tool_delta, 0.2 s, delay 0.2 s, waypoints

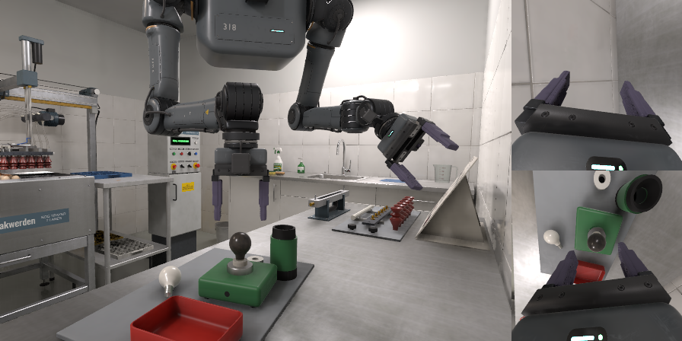R -27 122 579, 0 100 0, 100 0 4, 75. L 351 28 617, 26 58 -77, -35 80 48, 94. Base. Camera 282, 0 7 100, 100 -1 0

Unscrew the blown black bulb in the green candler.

R500500526500500553497 L500501500 B500500500
